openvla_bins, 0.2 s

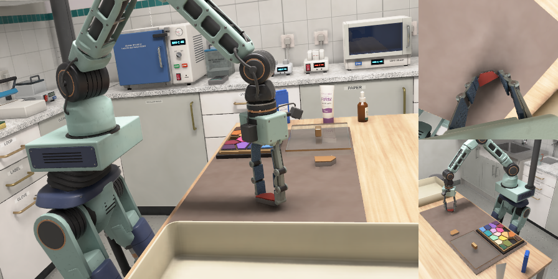R 137 115 1008, 12 96 27, 53 16 -83, 57. Base. Camera 447, -12 -95 -27

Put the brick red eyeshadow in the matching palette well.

126 113 125 128 128 128 100 128 128 128
